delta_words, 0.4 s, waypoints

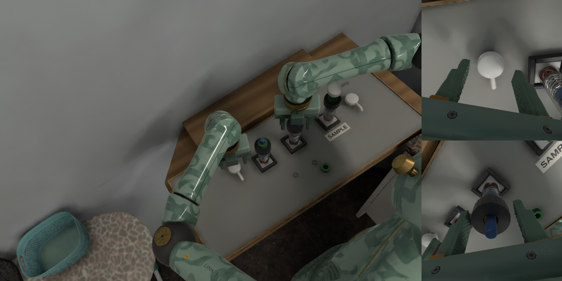R 82 844 465, 0 100 -1, 100 0 -9, 57. L -105 907 392, 0 100 0, 98 0 18, 58. Base. Camera 978, -17 87 45, 98 19 0

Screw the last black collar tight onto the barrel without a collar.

R right 1 away 1 ccw 48 L left 1 up 1 tipaway 0 B500500501
